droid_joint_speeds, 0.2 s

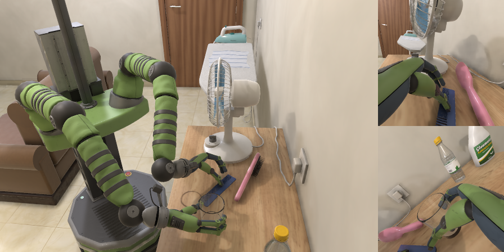R joints -12 79 -23 51 -79 -47 132, 866 61 944, -8 91 -40, 100 8 0, 84, tips 15 -9 144, 23 88 144, 6 90 144. L joints -11 75 12 62 96 -103 8, 760 203 925, 45 54 -71, 59 -78 -21, 43, tips 15 -12 146, 23 -71 144, 6 -70 143. Torso joints 523. Camera 1325 -322 1676, -68 47 -56, 60 80 -6

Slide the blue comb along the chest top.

[0.00, 0.00, 0.00, 0.00, 0.00, 0.00, 0.00, 0.42, 0.000, 0.000, 0.000, 0.000, 0.000, 0.000, 0.000, 0.000, 0.000, 0.00, -0.02, 0.00, 0.04, 0.00, 0.00, 0.03, 0.63, 0.001, 0.006, 0.000, 0.000, 0.000, 0.000, 0.000, 0.000, 0.000, 0.000]
